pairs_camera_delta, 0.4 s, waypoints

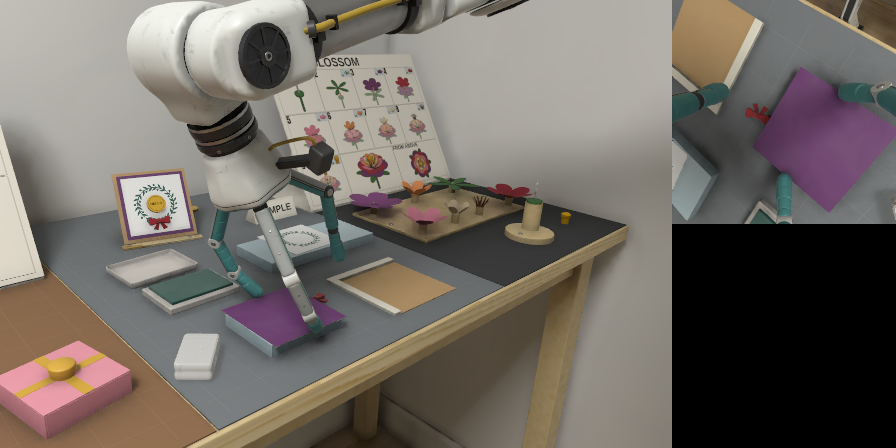R -38 73 653, 30 75 60, -66 61 -44, 107, tips 0 -60 200, 52 30 199, -51 30 199. Base. Camera 329, 4 -94 -33

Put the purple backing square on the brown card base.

position x=-1 y=+2 z=+0 rotation rx=-0.1 ry=+0.0 rz=+0.1 grip=-21 thumb thumb_x=+0 thumb_y=+7 thumb_z=+0 index index_x=-8 index_y=-5 index_z=+0 middle middle_x=+7 middle_y=-4 middle_z=+0 | base forward=+0 left=+0 turn_left=+0.0
